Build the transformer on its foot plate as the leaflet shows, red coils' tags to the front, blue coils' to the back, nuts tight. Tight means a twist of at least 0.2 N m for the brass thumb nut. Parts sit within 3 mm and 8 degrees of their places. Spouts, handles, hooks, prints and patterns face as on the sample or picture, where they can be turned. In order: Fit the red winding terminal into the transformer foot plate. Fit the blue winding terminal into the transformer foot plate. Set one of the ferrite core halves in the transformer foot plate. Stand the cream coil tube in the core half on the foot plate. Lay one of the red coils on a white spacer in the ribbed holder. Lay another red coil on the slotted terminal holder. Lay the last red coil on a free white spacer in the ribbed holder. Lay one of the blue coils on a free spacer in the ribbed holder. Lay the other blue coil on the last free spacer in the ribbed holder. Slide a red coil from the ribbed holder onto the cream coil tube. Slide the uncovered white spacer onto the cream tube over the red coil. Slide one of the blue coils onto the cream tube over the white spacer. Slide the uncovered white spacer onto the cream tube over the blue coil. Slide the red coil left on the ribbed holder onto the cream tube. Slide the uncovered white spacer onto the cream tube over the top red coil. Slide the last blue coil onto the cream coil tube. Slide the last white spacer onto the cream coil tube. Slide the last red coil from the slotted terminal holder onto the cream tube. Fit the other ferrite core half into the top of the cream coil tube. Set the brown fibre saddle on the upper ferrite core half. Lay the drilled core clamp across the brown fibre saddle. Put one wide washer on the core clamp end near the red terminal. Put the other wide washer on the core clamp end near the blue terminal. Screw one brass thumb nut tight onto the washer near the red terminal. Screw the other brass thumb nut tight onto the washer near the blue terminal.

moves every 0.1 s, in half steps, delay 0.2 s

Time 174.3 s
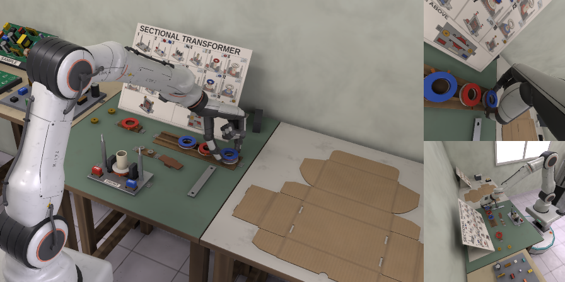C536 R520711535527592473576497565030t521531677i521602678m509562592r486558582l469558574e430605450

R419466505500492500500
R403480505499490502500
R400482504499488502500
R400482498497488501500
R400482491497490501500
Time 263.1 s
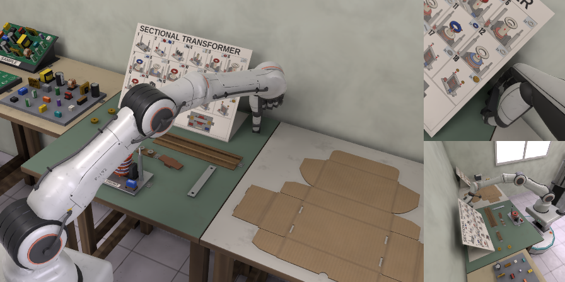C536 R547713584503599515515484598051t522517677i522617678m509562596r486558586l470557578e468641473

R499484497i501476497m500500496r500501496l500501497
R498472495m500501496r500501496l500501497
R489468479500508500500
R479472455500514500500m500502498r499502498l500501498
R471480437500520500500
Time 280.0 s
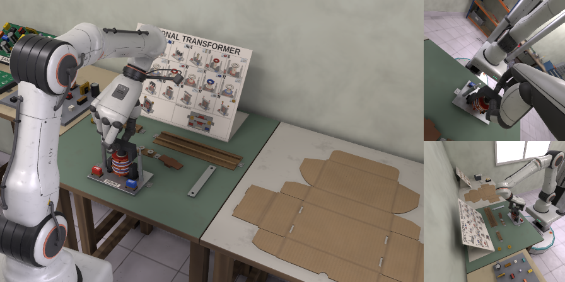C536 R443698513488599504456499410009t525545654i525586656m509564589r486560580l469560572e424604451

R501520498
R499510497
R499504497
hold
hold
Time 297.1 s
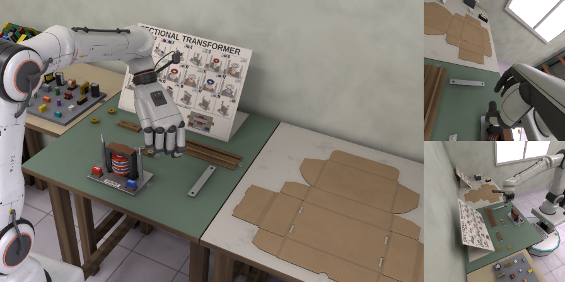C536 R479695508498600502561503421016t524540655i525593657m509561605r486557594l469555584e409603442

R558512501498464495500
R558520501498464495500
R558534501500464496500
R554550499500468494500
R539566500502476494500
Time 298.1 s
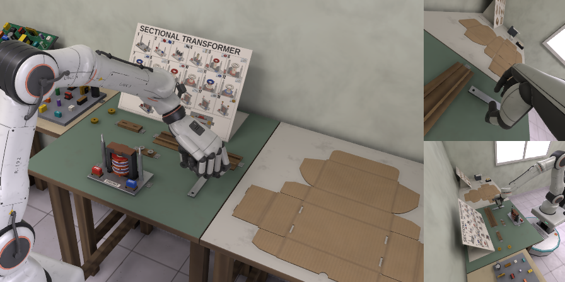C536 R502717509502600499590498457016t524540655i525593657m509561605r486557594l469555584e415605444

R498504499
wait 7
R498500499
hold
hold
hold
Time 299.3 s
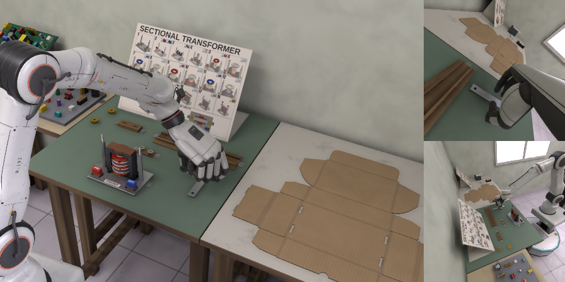C536 R502719509502600500590498457016t524540655i525593657m509561605r486557594l469555584e416606445

R498510499
R496520499500498500500
R496520499
R498514499
hold
hold
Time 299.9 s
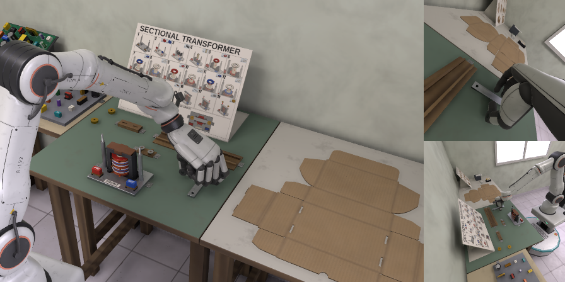C536 R501723509502600499591498458016t524540655i525593657m509561605r486557594l469555584e417606446

R498500499
hold
Rt500503500i500497500
Rt500505500i500495500
hold
Rt500503500i500495500
Ri500495500
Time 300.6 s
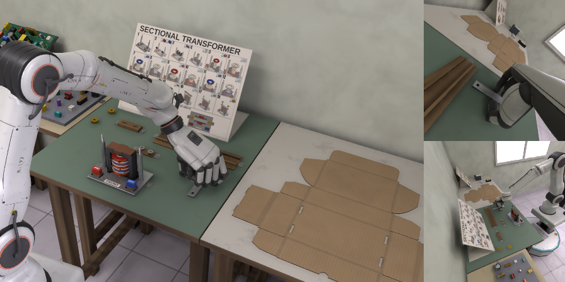C536 R501723509502600499591498458011t524544655i525590656m509561605r486557594l469555584e417606447

Rt500502500
Rt500502500i500500501
Rt500500499i500498499
Rt501504497i501494497m500500496r500501496l501501497
Rt501508495i502490495m500499495r500500496l501501496
Rt501509496r500500496l502501496
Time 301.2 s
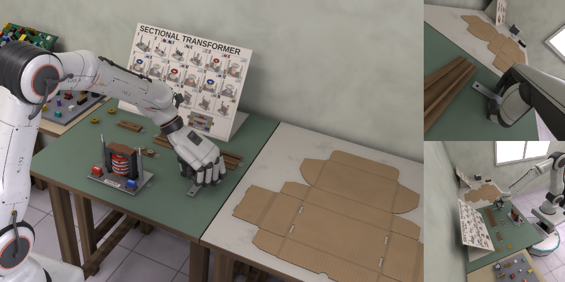C536 R501723509502600499591498458006t524546654i525586656m509561604r486557593l469555584e417606447

Rt501510496i502490496m500500495r500500496l501501496
Rm500500495r500500496
Rr500501496l500501497
R501496498t501511496m500500496r500501496l500501497
R498484499m500500496r500501496l500501497
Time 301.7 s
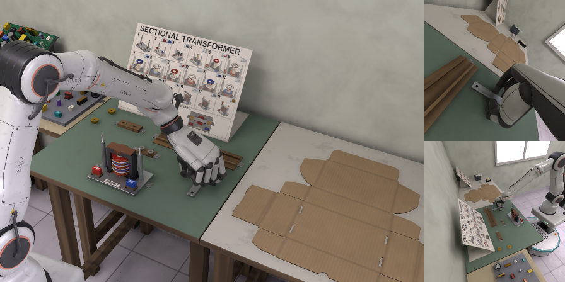C536 R501723509502600499591498458005t525547654i526584656m509561596r486557586l470557578e417606447

R495470502500496500500
R481464510500486500500m500501497r499501497l500501497
R468466516500476500500
R460468521500468500500
R456470526500464500500m500502498r500502498l500501499
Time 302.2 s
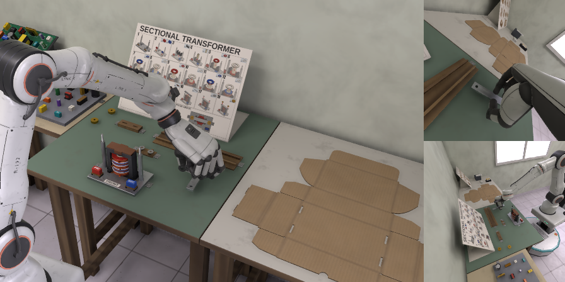C536 R498717511502600499595498467005t525547654i526584656m509562591r486559581l469559573e413604442

R456472526500464500500
R456472526499464502500
R457472522501464503500
R457470522502464501500
R455470517502464501500
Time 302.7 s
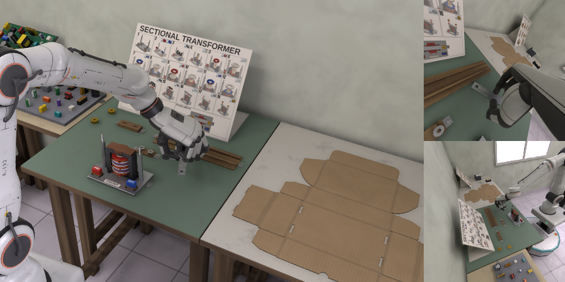C536 R486709519503600499600497502006t525547654i526584656m509564589r486560580l469560572e405601433

R454470512501464503500
R457472507501466503500
R455472504502466501500
R455470500502464501500
R455470495501464503500
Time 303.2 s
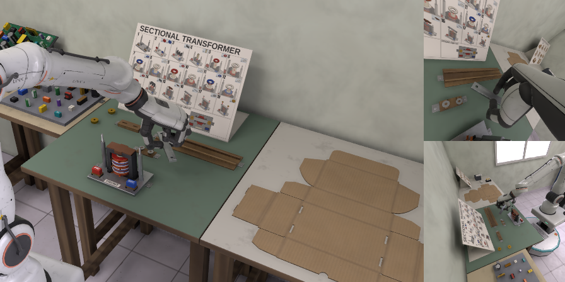C536 R473702522503600500594497535006t525547654i526584656m509564589r486560580l469560572e398599421

R454472491501464503500
R454472486501464503500
R453472482501464503500
R454470480500464504500
R453470477499464504500
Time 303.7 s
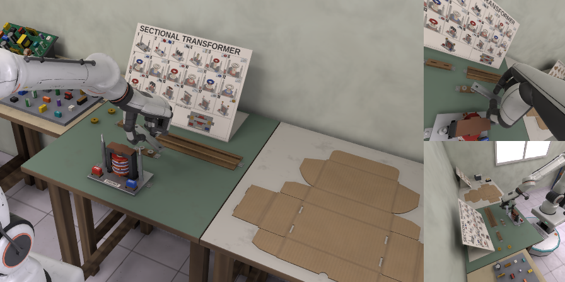C536 R460694520503600501576497565006t525547654i526584656m509564589r486560580l469560572e390599407

R453470477499464502500
R453474477501464503500
R458476481500468504500
R467492485499476504500
R478510489499484504500
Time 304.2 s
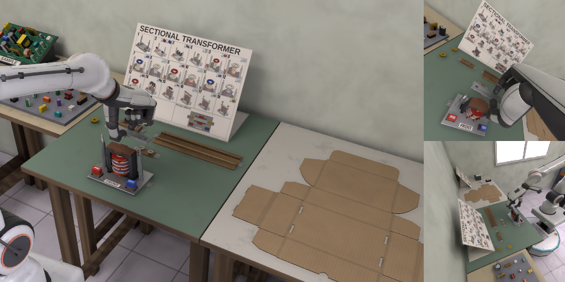C536 R448687514503600502550497586006t525547654i526584656m509564589r486560580l469560572e383602395

R490518494500492504500
R499516497
R500508500499500502500
R500502500
hold
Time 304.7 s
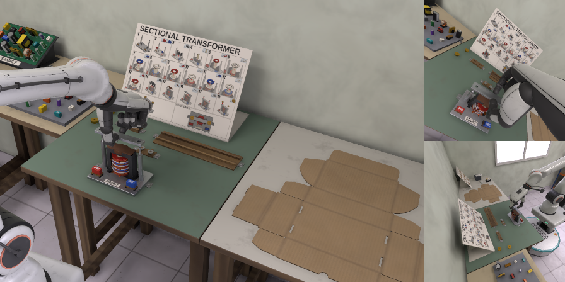C536 R445690513501600502543498590006t524547654i526584656m509564589r486560580l469560572e382603394

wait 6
R502498501
hold
hold
hold
R503502499501502503500
R503506497505504504500
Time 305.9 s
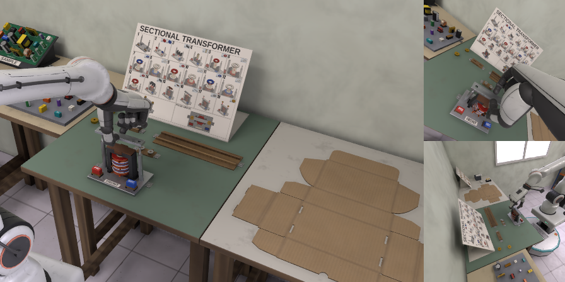C536 R445690513501600502544498590006t524547654i526584656m509564589r486560580l469560572e382602395

R503508497505504504500
R503506499503502503500
R501508498
R501508498
R500508500
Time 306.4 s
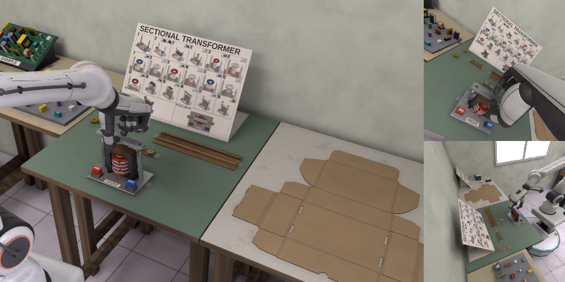C536 R445692513498600504546497589006t524547654i526584656m509564589r486560580l469560572e381602395

R500506500
hold
hold
hold
R500508500
R500516500t502510496r499501499
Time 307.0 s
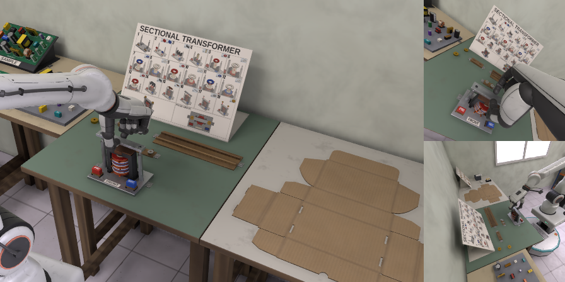C536 R445693513498600504546497589006t524547654i526584656m509564589r486560580l469560572e382602395

R501518498
R501516498
R501514498
R500508500
hold
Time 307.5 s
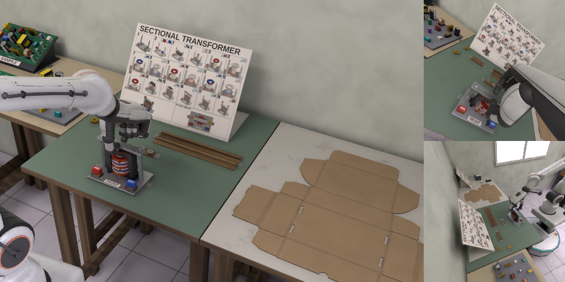C536 R445698513498600504546497589006t525547654i526584656m509564589r485561579l468560572e383602397

R500500500
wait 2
Rt501505498i501495498
Rt500500499i500499500
Rt500499500i500501500
Rt500498500i500502500
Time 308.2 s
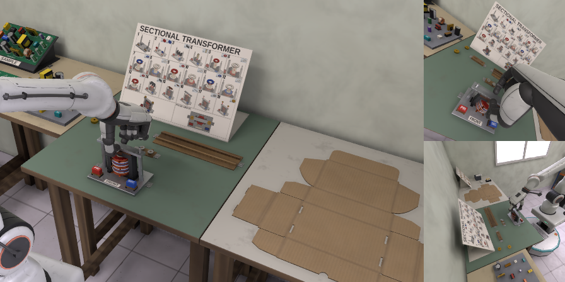C536 R445698513498600504546497589006t525547654i526584656m509564589r485561579l468560572e383602397

Rt500498500i500503499
Rt500497500i499503500
Rt500496500i499504500
Rt500498500m500499506r500499502l500500503
Rm500499508r501497509l501497507
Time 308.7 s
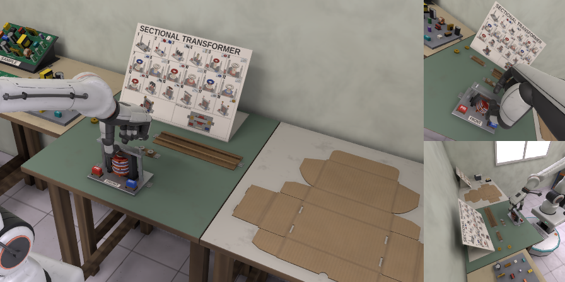C536 R445698513498600504546497589012t525543654i525588656m509564589r485561579l468560572e383602397

Ri500501500m500500508r500498507l502495507
R501494498m500500509r500499504l501497507
R501484498m500499507r500498505l500501504
R502472501m500499506l500501504
R502466501t499500500r500498504
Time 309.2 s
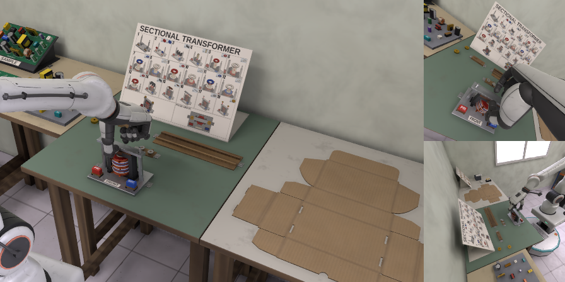C536 R445697513498600504546497589013t525542654i525591656m509562602r486558588l469556581e382602396

R500468500r500500503
R500476500l501499501
R500484500r500501502
R501492498l501499501
R500494500
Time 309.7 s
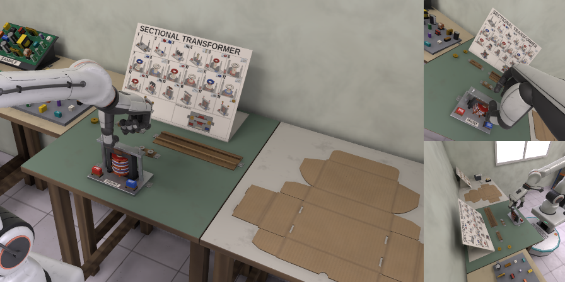C536 R445690513498600504546497589013t524542654i525591656m509562605r486556593l470556584e381603394

hold
hold
hold
R503486503500504500500
R503476508500510500500t500503500i500498500
R506490517498520499500t500505500i500495500
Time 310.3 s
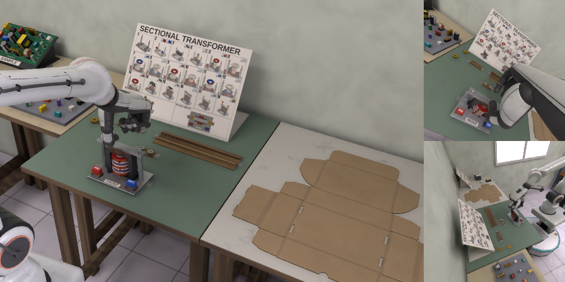C536 R445689513498600504546497589013t524542654i525591656m509562605r486557594l470555585e381603394

R510510530498528499500
R511520537499532497500t500499500i499500500
R509522538499536497500t500501499i500498499m499500499r500500499l500500499
R511524539499536497500t500501500i500499500m499500501r500501500l501500500
R513524539500536496500t501502499i501496499m500500499r500501499l500500499
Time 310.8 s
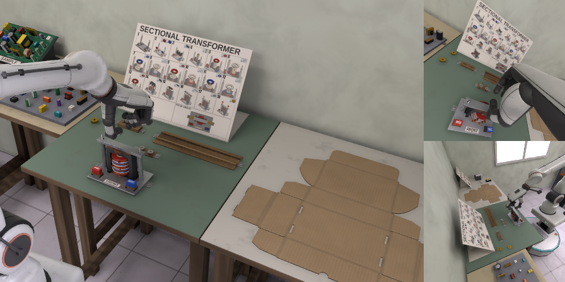C536 R448689520499600504566498575008t524545654i525588656m509562605r486557594l470555585e388600400

R513524539500538496500t500500501i500499501m500500501r500500501l500500501
R511524539501536498500t500502500i500498500r499500500l500500499
R511526539501536498500t501506499i501495498m500500497r500500497l500501497
R511526539499538497500t500501500i500501500m500500501r500500501l501500500
R511530539499536497500t500499501r500500501
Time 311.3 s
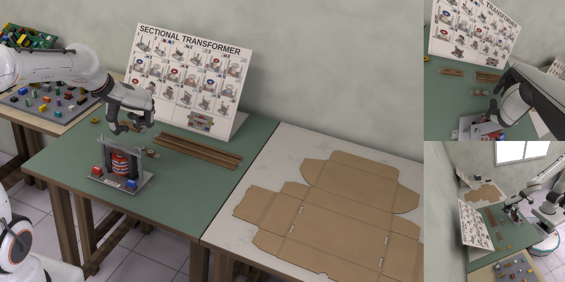C536 R451696531501600503588497548005t524547654i525585657m509561605r486557593l470555584e396599417

R511538537499536497500i499503501
R509552531498532499500
R508566524498526499500
R506558513499514497500
R502540505501504498500
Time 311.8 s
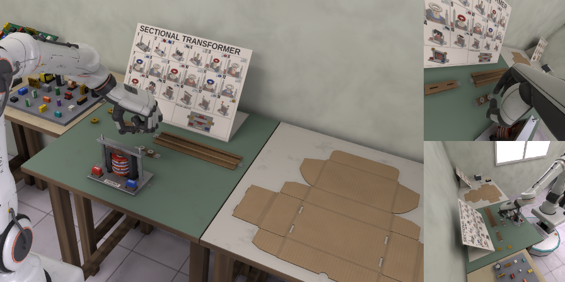C536 R454707541503600500599497516005t525548655i525586656m509561606r486557594l470555585e401602440

R501522498
R500512496
R501504498
hold
R501498498
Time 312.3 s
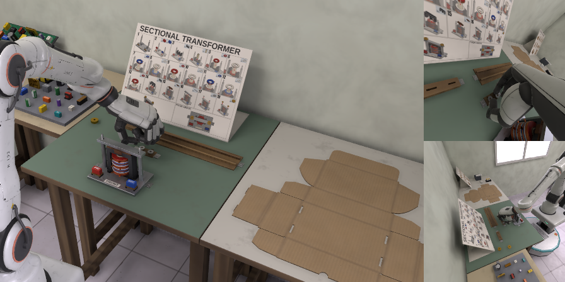C536 R455716542504600500599496512005t525548655i525586656m509561606r486557594l470555585e401603444

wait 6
R499498497
hold
hold
R501498498
hold
R501500498
R500508500
R500518500
R501520498
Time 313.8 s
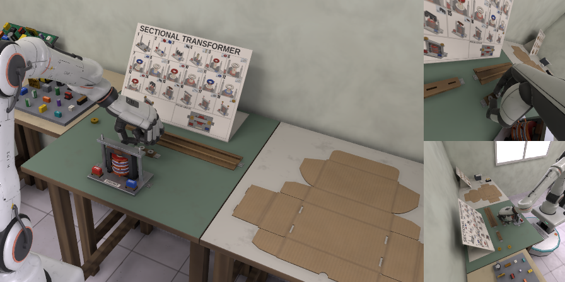C536 R455716542504600500599496512005t525548655i525586656m509561606r486557594l470555585e401603445

R501516498
R501508498
hold
hold
Rt500504500i500498500
